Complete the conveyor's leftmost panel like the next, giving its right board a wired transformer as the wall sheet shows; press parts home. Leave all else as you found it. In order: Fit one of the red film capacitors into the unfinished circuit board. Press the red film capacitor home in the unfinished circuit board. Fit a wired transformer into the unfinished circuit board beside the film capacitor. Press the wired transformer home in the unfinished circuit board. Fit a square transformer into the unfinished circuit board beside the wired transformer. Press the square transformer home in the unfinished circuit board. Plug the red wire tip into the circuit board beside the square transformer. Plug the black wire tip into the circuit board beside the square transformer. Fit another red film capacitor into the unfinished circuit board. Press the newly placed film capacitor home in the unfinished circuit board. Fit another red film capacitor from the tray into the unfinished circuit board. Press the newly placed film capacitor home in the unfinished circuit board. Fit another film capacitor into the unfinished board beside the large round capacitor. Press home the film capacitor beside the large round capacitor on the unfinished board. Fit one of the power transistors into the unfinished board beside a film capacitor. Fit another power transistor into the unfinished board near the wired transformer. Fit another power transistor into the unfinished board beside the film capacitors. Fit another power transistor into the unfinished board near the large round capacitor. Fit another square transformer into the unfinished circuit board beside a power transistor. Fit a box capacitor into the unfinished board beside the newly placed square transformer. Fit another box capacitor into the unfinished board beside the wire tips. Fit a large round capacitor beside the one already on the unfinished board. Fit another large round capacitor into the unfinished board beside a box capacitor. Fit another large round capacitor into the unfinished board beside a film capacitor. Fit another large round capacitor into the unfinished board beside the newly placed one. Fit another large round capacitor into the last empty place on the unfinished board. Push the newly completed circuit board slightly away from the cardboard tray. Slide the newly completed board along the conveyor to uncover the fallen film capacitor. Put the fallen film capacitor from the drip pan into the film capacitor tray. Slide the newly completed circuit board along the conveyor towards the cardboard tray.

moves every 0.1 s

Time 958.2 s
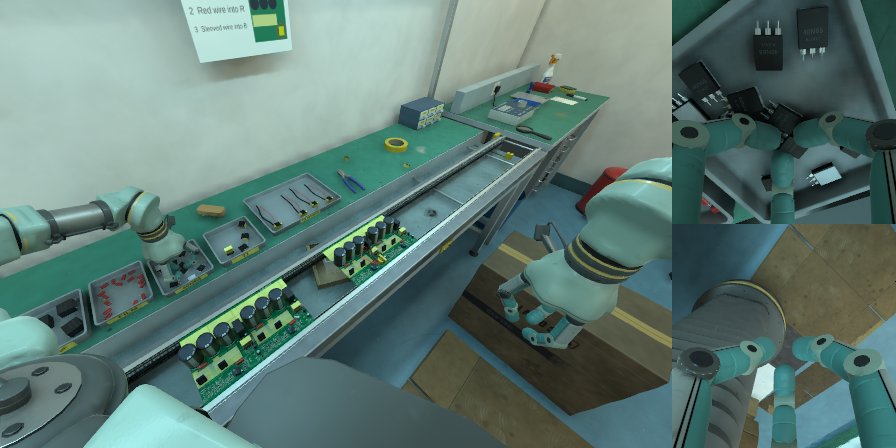C544 R578598295500600500580500440017t500483646i514508647m486508647e635533244 L392649355500600500573500568014t500517633i511495632m487491633e375560287 E522542

hold
R499498500502499503500 L501498498
R496494501503498505500 L501493498t500495497i497500498m506506495
R495491502503497507500 L501484498
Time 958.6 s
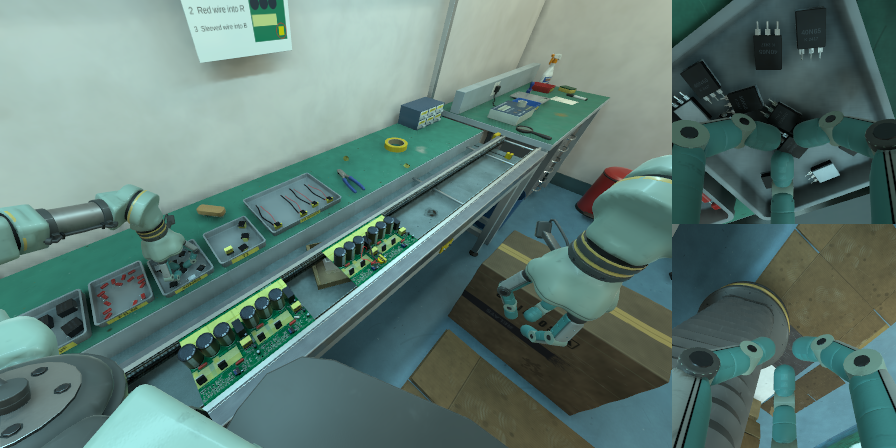C544 R577597296496600502581505441017t500483646i514508647m486508647e636533243 L392648355500600500573500568014t500517633i511494632m487491633e375560286 E522542

R495491502503497507500 L501477497
R495491503503497508500 L502474497
R495492503503497508500 L506473497
R494491504504497508500 L520470493
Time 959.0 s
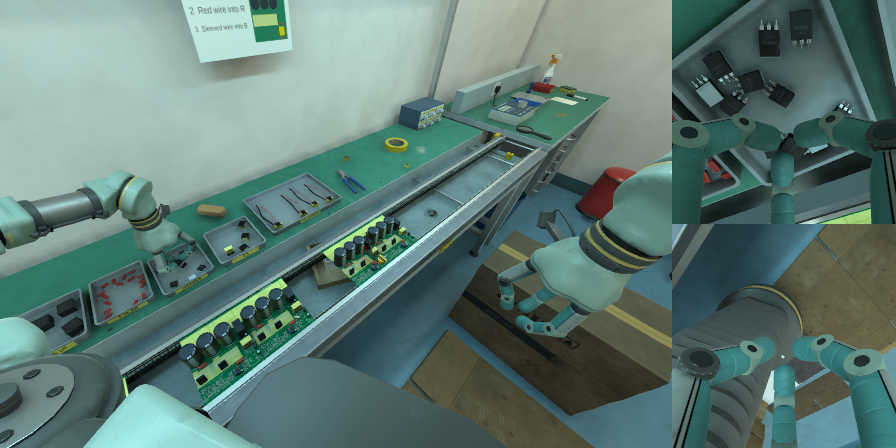C544 R574593298486599506582515445017t500483646i514508647m486508647e637534241 L393638355500600500573500568014t500517633i511494631m487491633e374558284 E522542

R494492503504498507500 L535467489
R494491503504498507500 L547468486499499499500
R495492502503497507500 L552470485499499497500i497500500m506507495
R495492503503497508500 L556474484497498495500
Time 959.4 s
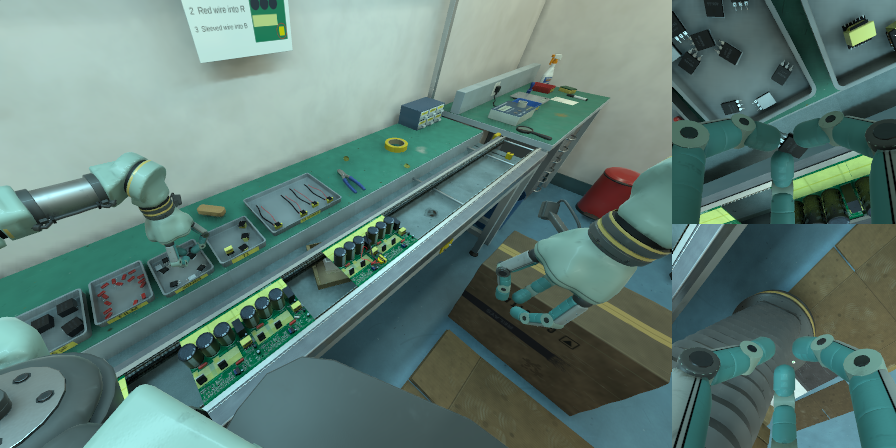C543 R572589300477597510582524448017t500483646i514508647m486508647e638536239 L410626351502600500573498568014t500517633i511494632m487491633e374557284 E522542

R495492503504497508500 L557477484496497492500
R494491503504498508500 L558479483495496491500
R494491503504497507500 L558480484496496490500
R494491503504497507500 L558480483496496491500m507508494
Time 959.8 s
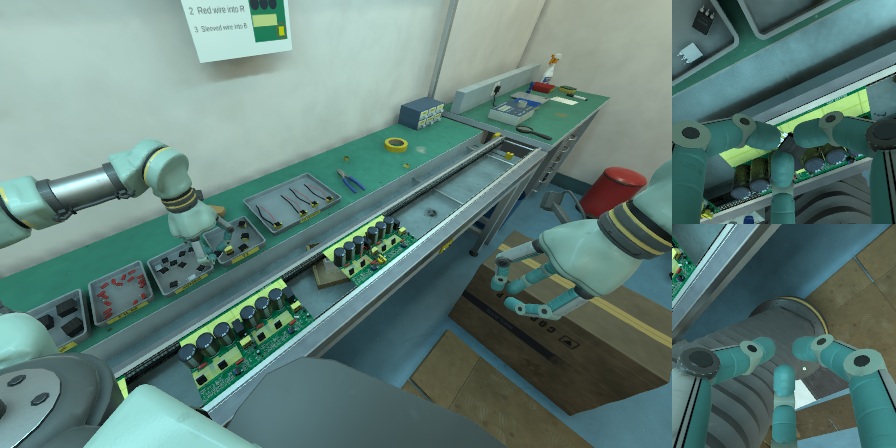C543 R569586302468594513581535452017t500483646i514508647m486508647e639538237 L431618345513599495569494572014t500517633i510494633m487491633e377557289 E522542

R495492503504497507500 L557480484496496491500
R495492503504498507500 L558479483495496491500
R495492503504498507500 L558479483495496490500e524505532
R494491503504498508500 L558479483495496490500
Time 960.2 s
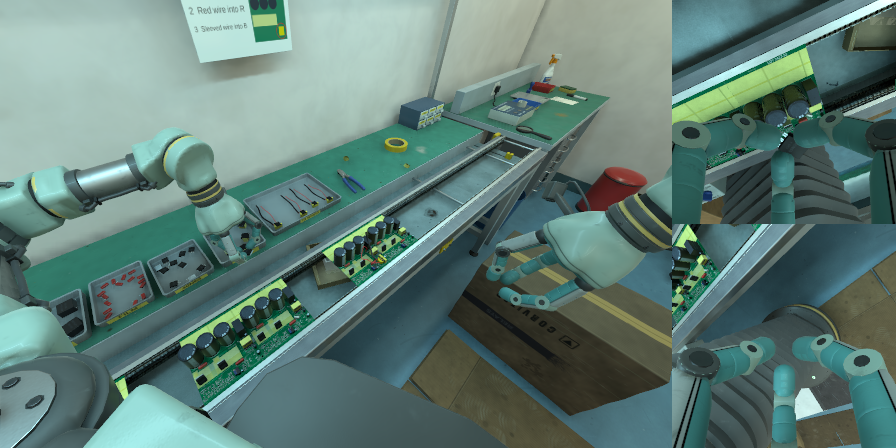C544 R566582304459590517579544457017t500483646i514508647m486508647e640540236 L453610340525596490564491576014t500517633i510494633m487491633e382559297 E522542

R494491502504497508500 L558479483495496491500
R494492502505497507500 L558480483495497491500
R494492503505498507500 L558480483494497491500
R494492503505498507500 L558480483494496491500
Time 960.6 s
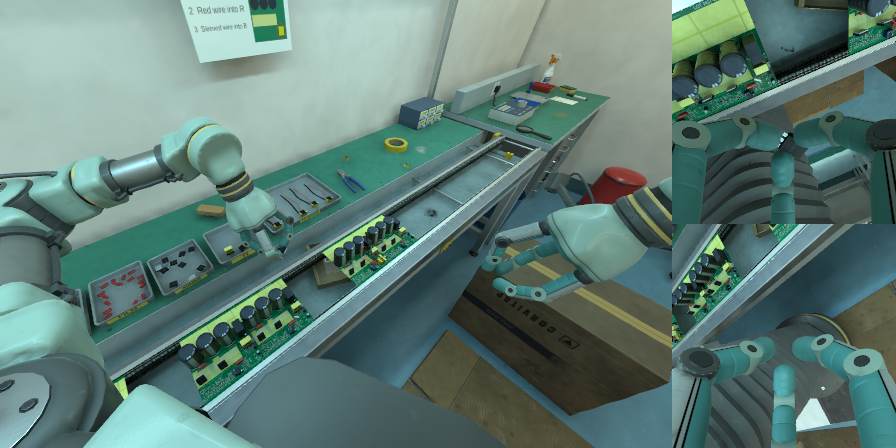C544 R563579306451585520576553462017t500483646i514508647m486508647e641542235 L474603334536592485560489579014t500517633i510494633m487491633e390560307 E522542

R494491503504498507500 L558479483494496491500
R495491503504497507500 L559480483495496491500
R495491503505498508500 L559480483495497491500
R494492503505498508500 L559480483494497491500
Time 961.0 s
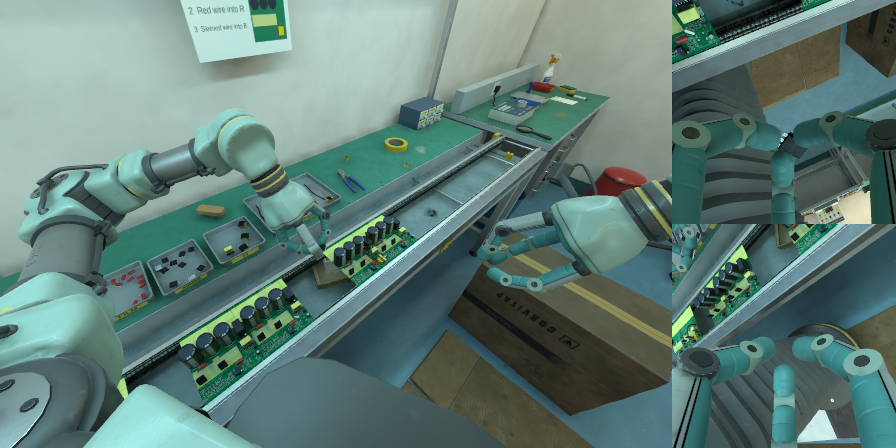C544 R561575308443578523571562467017t500483646i514508647m486508647e641545235 L495595329547586481555488583014t500517633i510494633m487491633e403563317 E522542

R494492502505498507500 L558479483494497491500
R493494503505497507500 L558479483494496491500
R493496503505498507500 L558480482494496492500
R492500503 L558480482494497492500
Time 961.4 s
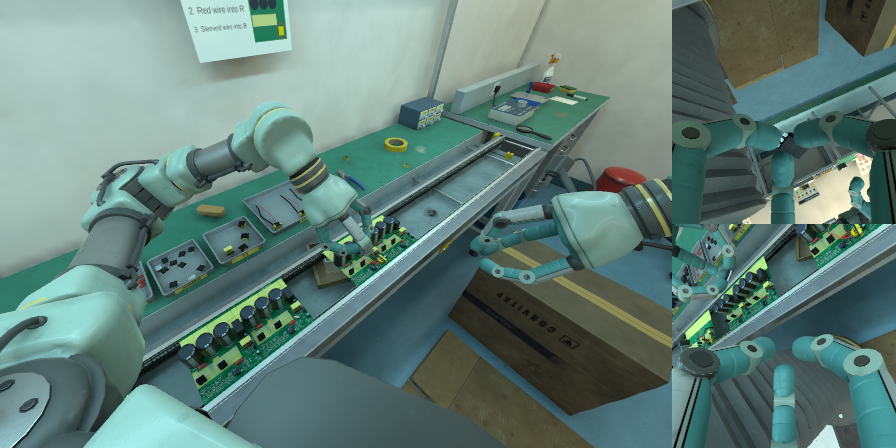C544 R557572310436572526567570473017t500483646i514508647m486508647e641548235 L517587323557579477550489586014t500517633i510494633m487491633e418566326 E522542

R491504502502499503500 L559482482494497492500
R490508502 L558488482495497492500
R490510502 L555497482496498494500
R493509502 L544508484497499496500
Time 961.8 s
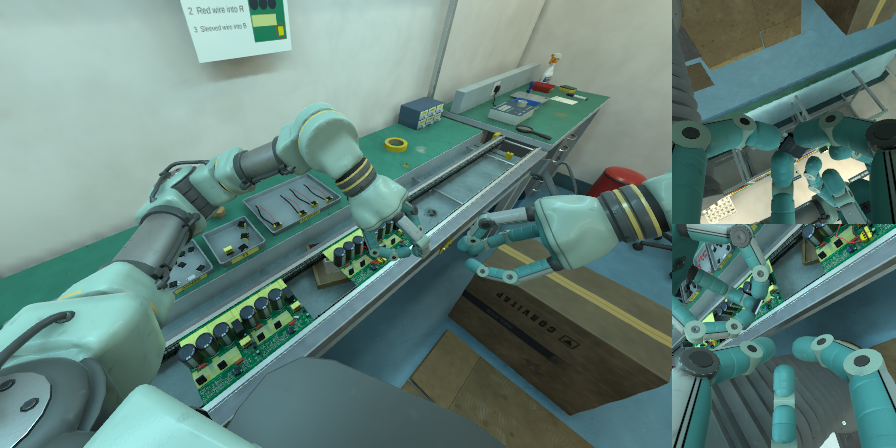C544 R553575311434571526566571474017t500483646i514508647m486508647e640550238 L537583318564572474546490588014t500517633i510494633m487491633e436568331 E522542

R495507501 L530515487
R497504499 L515514491
R499502498
hold
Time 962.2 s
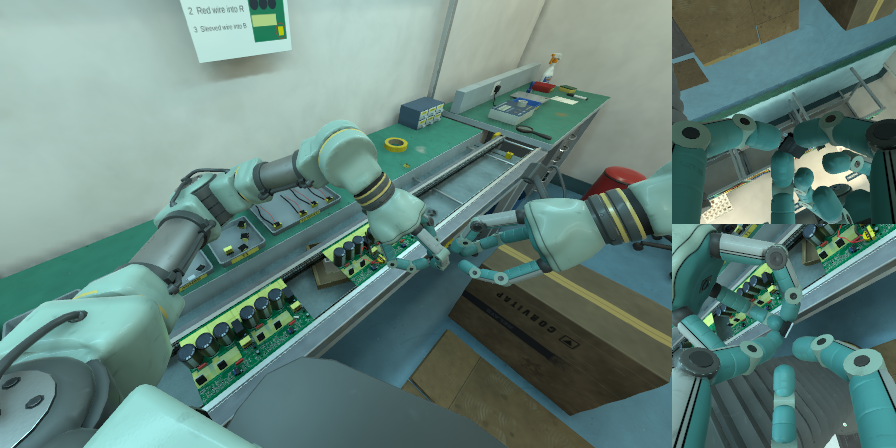C544 R552576312434571526566571474017t500483646i514508647m486508647e640550239 L543587316565571473546491588014t500517633i510494633m487491633e443572332 E522542

L501501497
hold
hold
hold
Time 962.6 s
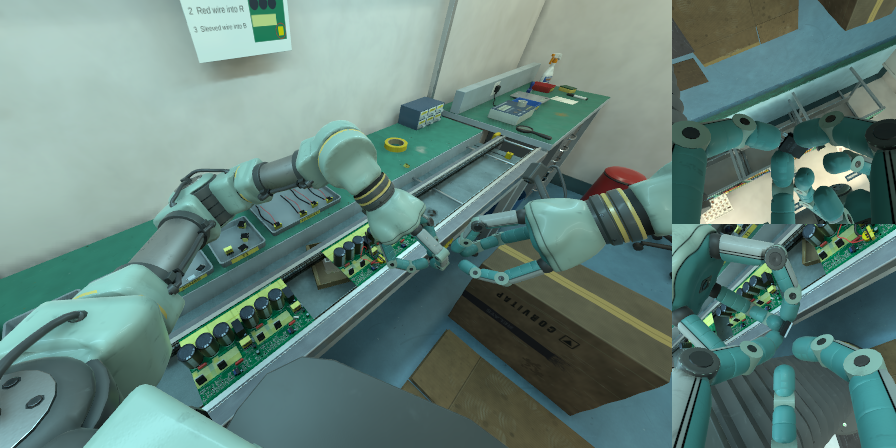C544 R552576312434571526566571474017t500483646i514508647m486508647e640550239 L543587316566571473546491588014t500517633i510494633m487491633e443572332 E522542

L502501497
R500500498
hold
L502501497
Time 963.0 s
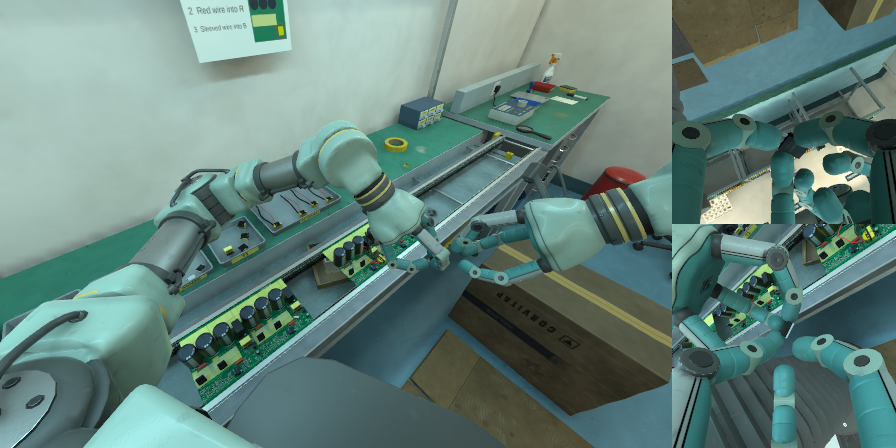C544 R552576312434571526566571474017t500483646i514508647m486508647e640550239 L543587316566571473546491588014t500517633i510494633m487491633e443572332 E522542

hold
R501501498
hold
B499499504
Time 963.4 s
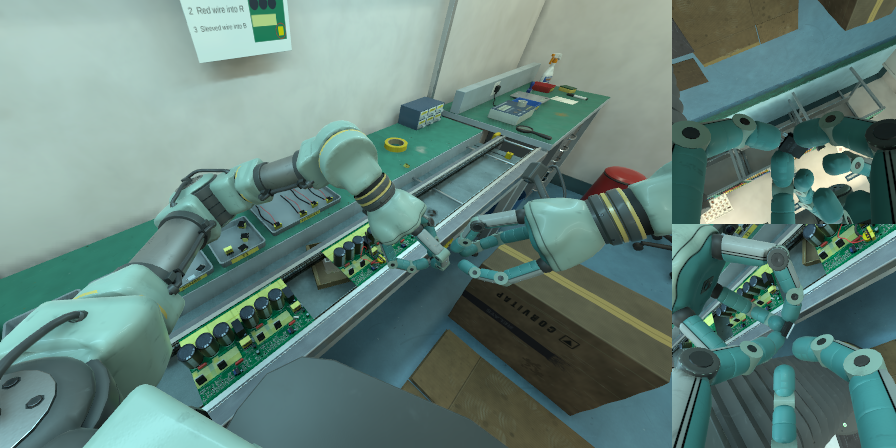C544 R552576312434571526566571474017t500483646i514508647m486508647e640550239 L543587316566571473546491588014t500517633i510494633m487491633e443572332 E522542

B493498514
B485496528
B476493543
B467492553
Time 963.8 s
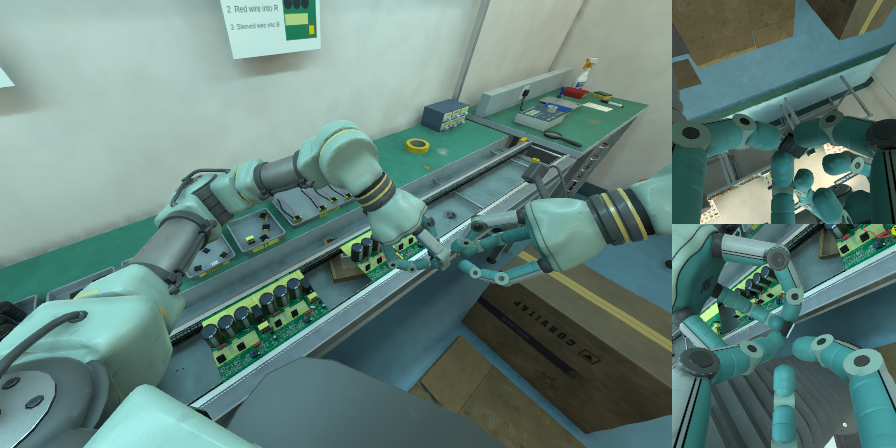C543 R552576312434571526566571474017t500483646i514508647m486508647e641550239 L543587316566571473546491588014t500517633i510494633m487491633e444572332 E522542

B458490562
B450485572
B445481577
B447480574
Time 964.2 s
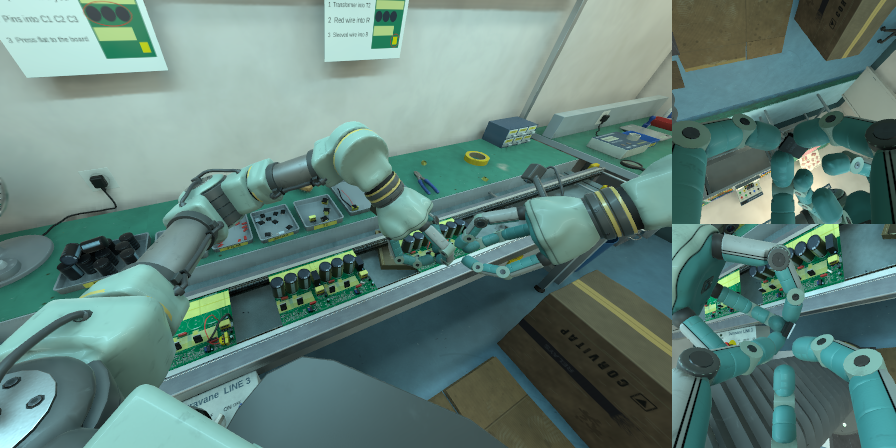C542 R558576319434571527566571475017t500483646i514508647m486508647e647553250 L549587323566571474546490588014t500517633i510494633m487491633e457574347 E522542

B453482568
L503505511499499500500 B463487564
B471491557
B478494546
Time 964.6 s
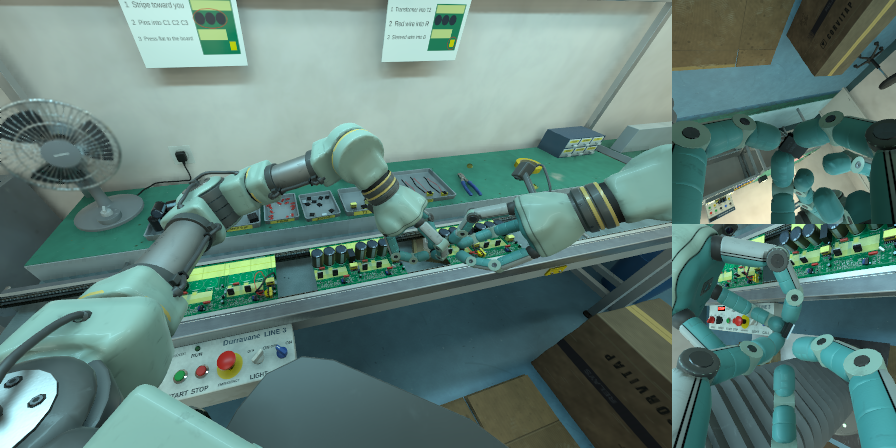C541 R556577323434570527565571474017t500483646i514508647m486508647e642554256 L547588327565571474546490588014t500517633i510494633m487491633e449575344 E522542

B486497533
B493499517
B498502508
B500506512
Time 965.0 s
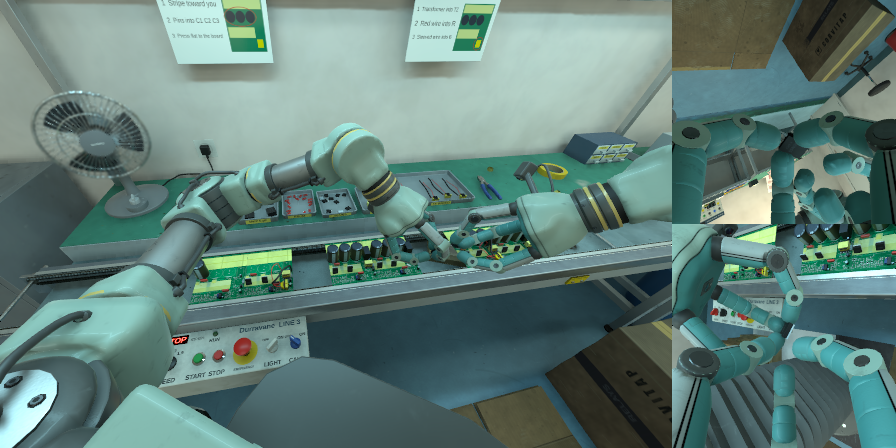C542 R556577322434570527566571474017t500483646i514508647m486508647e642554254 L547588326565571474546490588014t500517633i510494633m487491633e450575344 E522542

B500512526
B498518540
B497524552
B497529562
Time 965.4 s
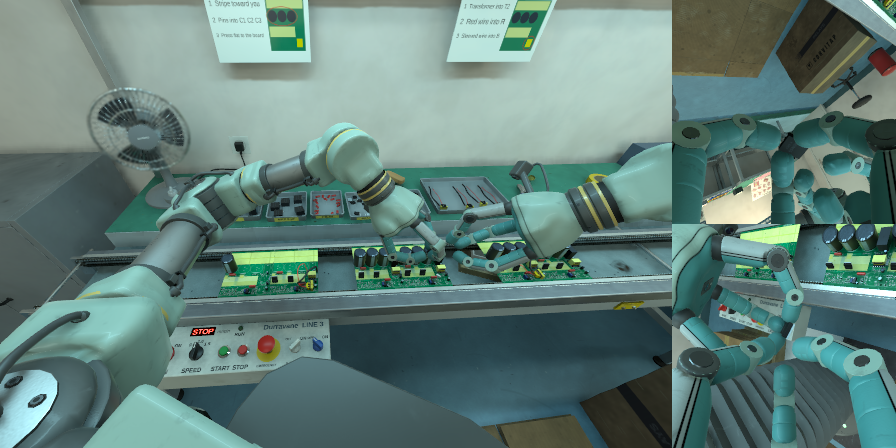C542 R553577321434570526565571474017t500483646i514508647m486508647e641553250 L544588325565571474546491589014t500517633i510494633m487491633e449575342 E522542

B496533569
B496535573
B496536577
B495535578
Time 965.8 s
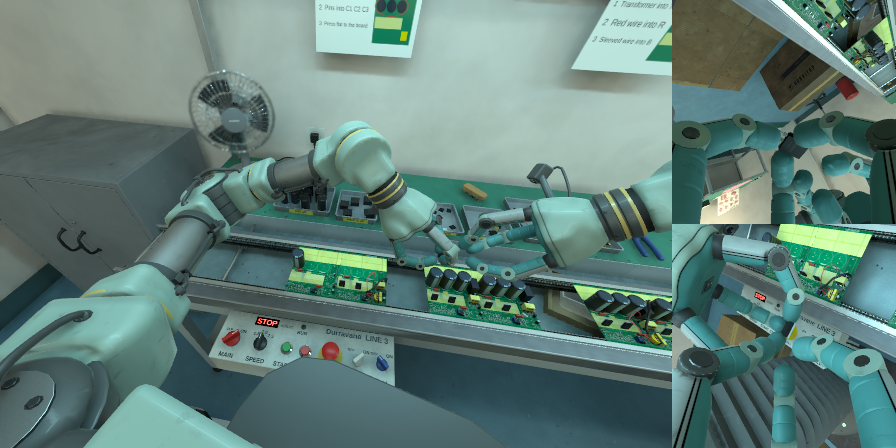C543 R559576315435571526566570474017t500483646i514508647m486508647e651552235 L550587318566570473546491589014t500517633i510494633m487491633e461572335 E522542

B495533576
B495532571
B496530564
B498527555
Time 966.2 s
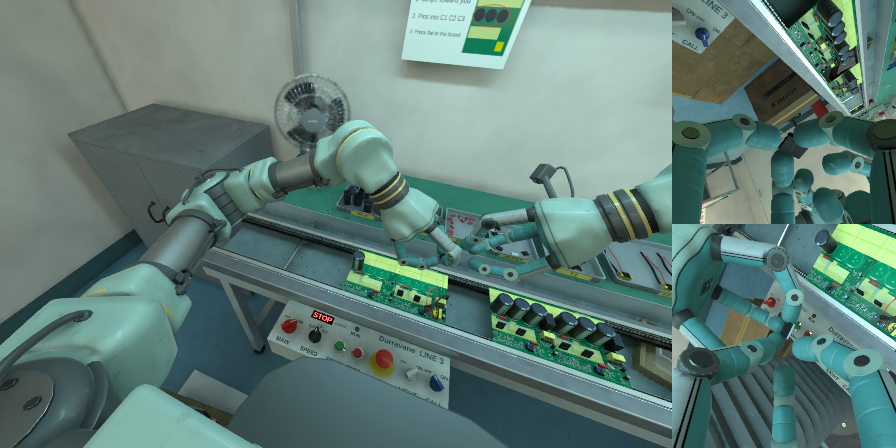C543 R559576315434571526566571474017t500483646i514508647m486508647e650552238 L550587319566571474546490588014t500517633i510494633m487491633e460572337 E522542

B499521544
B499514531
B499507517
hold
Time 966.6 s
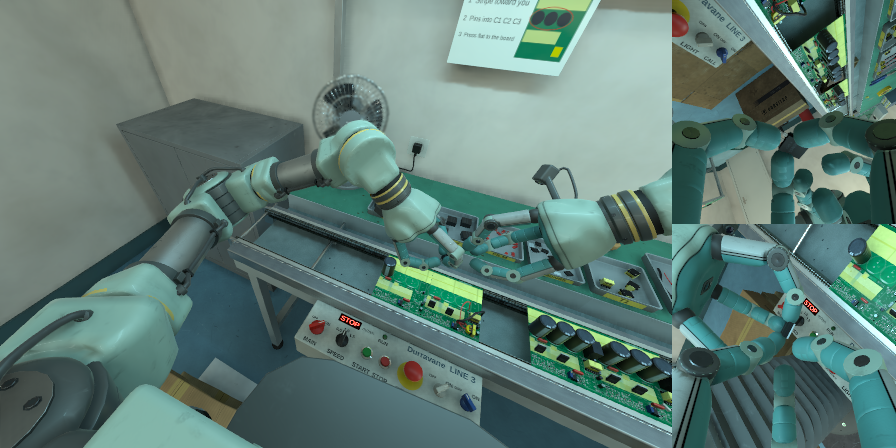C543 R560576315435571526566571474017t500483646i514508647m486508647e649552240 L551586318566571474546490588014t500517633i510494633m487491633e458572336 E522542

hold
hold
hold
hold
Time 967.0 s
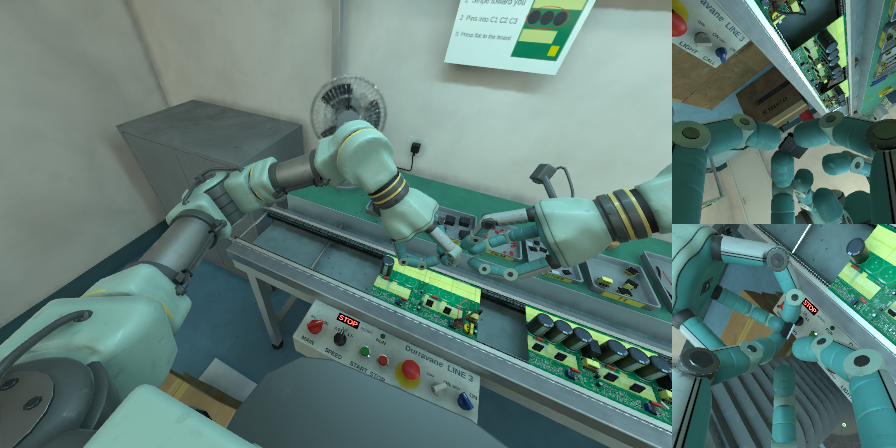C543 R559576315434571526566571474017t500483646i514508647m486508647e647552241 L550587319566571474546490589014t500517633i510494633m487491633e455572336 E522542

hold
hold
hold
hold
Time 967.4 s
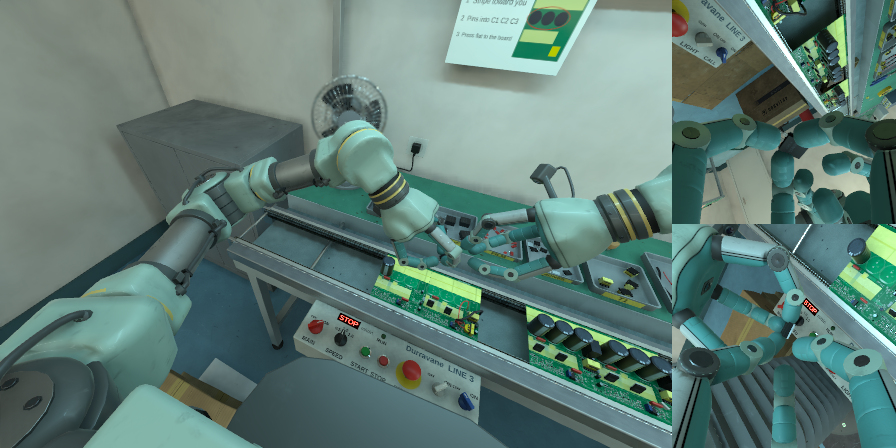C543 R559576315434571527566571474017t500483646i514508647m486508647e648552241 L550587319566571474546490588014t500517633i510494633m487491633e455572336 E522542

hold
hold
R504518508 L504518507
R509536518 L508536517
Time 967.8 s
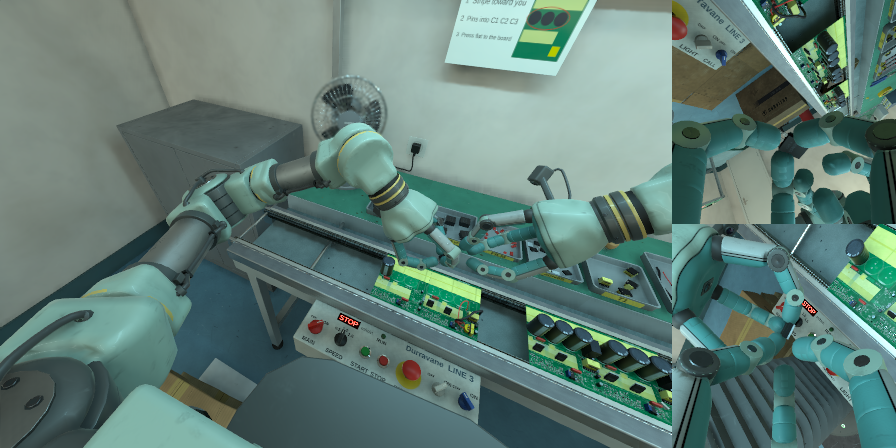C543 R559579317434571527566571474017t500483646i514508647m486508647e648553242 L551590321566571474546490588014t500517633i510494633m487491633e455573336 E522542

R512550526500500500500 L511550525500500500500
R513552529 L512552528
R512552528 L512552528
R512551527 L511552527
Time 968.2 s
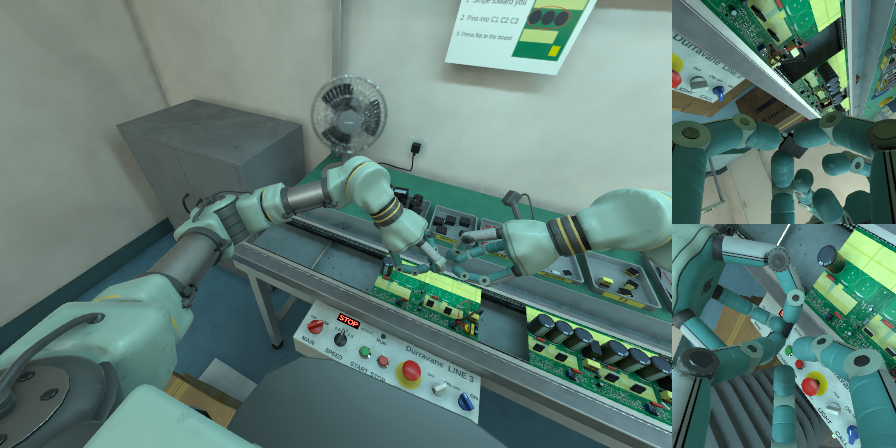C543 R563598327434571526566571474017t500483646i514508647m486508647e645562246 L554608331566571474546490588014t500517633i510494633m487491633e456582333 E522542

R512551526 L511551526
R512551527 L511551526
R511551527 L512551527
R511550527 L511550526
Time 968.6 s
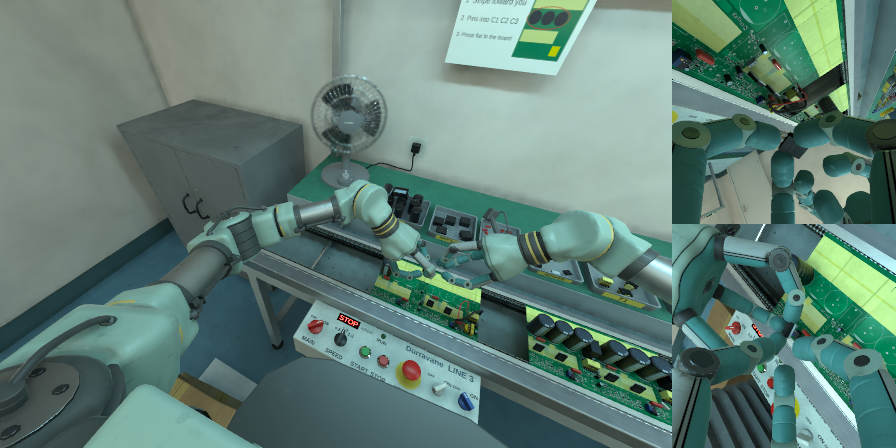C543 R567614336434571526566571475017t500483646i514508647m486508647e640572253 L558625340566571473546490588014t500517633i510494633m487491633e460590331 E522542

R510543522 L509542521
R508532517 L507532515
R505518509 L505518508
hold
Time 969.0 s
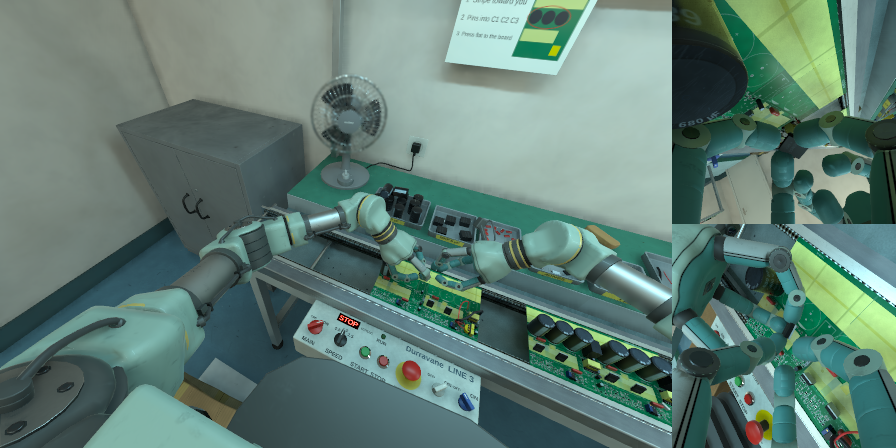C543 R569627343434571526566571474017t500483646i514508647m486508647e635579257 L560638347566570474546490588014t500517633i510494633m487491633e465594329 E522542

hold
R502501499
hold
R501503500
R498510504501499500500
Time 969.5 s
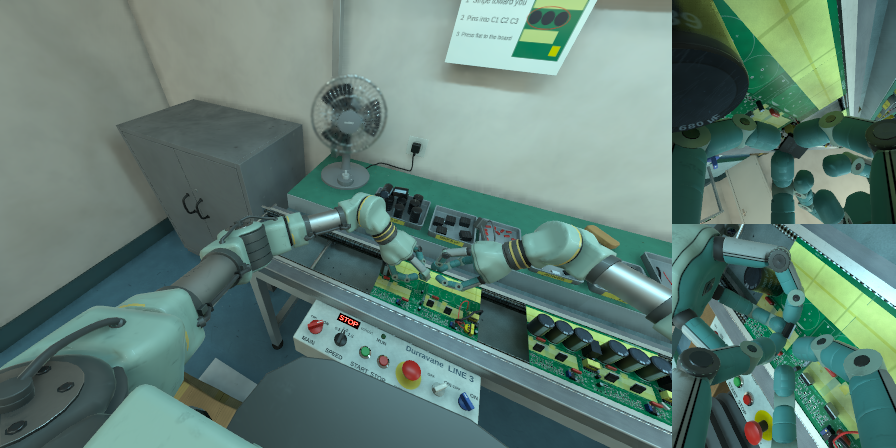C543 R569627344435571527566571474017t500483646i514508647m486508647e635579257 L560638347566570474546490588014t500517633i510494633m487491633e465595329 E522542

R494518508
R491520509501499500500
R491516507
R493512504
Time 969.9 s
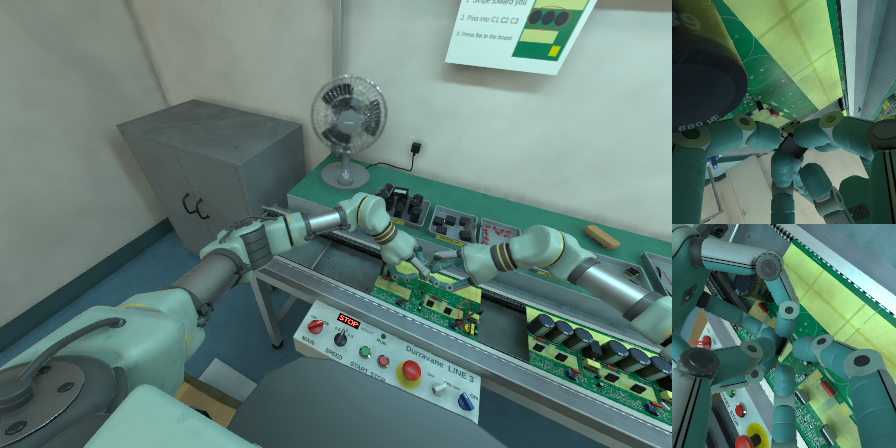C543 R567632346435571527566571476017t500483646i514508647m486508647e631582261 L560638347566571474546490588014t500517633i510494633m487491633e465595329 E522542

R495509502
hold
hold
hold
Rt500504500i496498500m504497500
